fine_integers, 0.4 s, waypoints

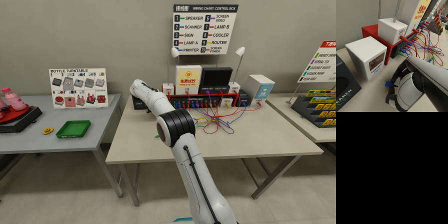R 814 221 30, 24 24 -94, 29 -94 -17, 2, tips 24 49 154, 25 82 157, 9 64 89, -14 60 79, -31 59 72. Base. Head -3 37. Camera 29 153 622, 80 -4 -60, -5 -100 0
81373,22083,3038,-28754,-3978,-4014,245,2391,4934,15437,2549,8181,15715,929,6437,8889,-1409,6041,7946,-3094,5909,7241,0,0,0,-513,6441

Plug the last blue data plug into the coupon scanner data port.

82999,22132,3000,-30185,-1075,-6671,0,2533,6035,14996,2750,7021,15139,931,6436,8905,-1451,5997,7973,-3035,5904,7250,-2,0,1,-512,6444
